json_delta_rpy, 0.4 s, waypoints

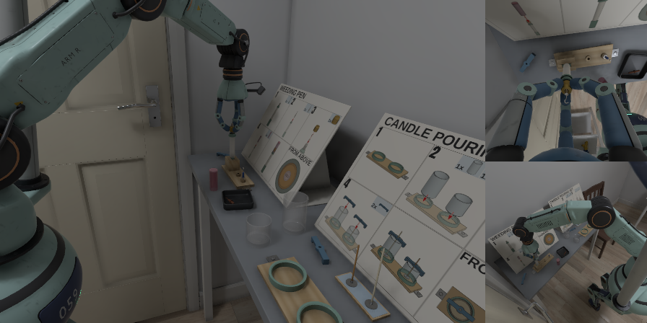R 376 473 972, -1 1 -100, -41 -91 -1, 13, tips 0 -14 145, 13 8 145, -13 7 145. Base. Camera 336 -452 1230, 7 92 -38, 100 -7 1

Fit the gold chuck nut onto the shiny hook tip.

{"arm": {"position": {"x": -0.3, "y": -0.2, "z": -1.7}, "rotation": {"roll": -0.1, "pitch": 0.1, "yaw": 0.0}, "grip": 0.15, "thumb": {"thumb_x": 0.0, "thumb_y": -4.2, "thumb_z": 0.2}, "index": {"index_x": 3.3, "index_y": 1.9, "index_z": 0.3}, "middle": {"middle_x": -3.5, "middle_y": 2.4, "middle_z": 0.5}}}
